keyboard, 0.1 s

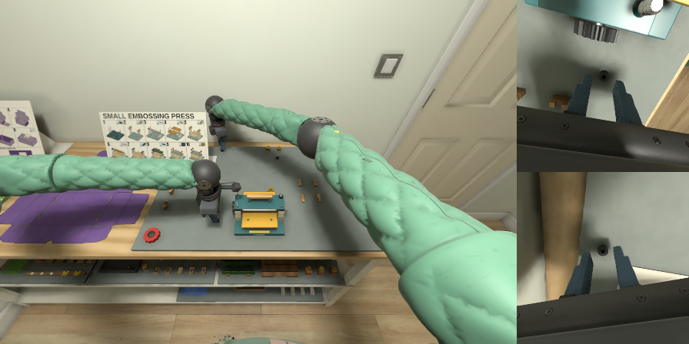R -183 616 806, 0 100 0, 42 0 -91, 30. L -151 614 394, 0 100 0, 0 0 -100, 30. Base. Camera 666, 0 71 71, 100 0 0

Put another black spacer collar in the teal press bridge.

L> f4 s1
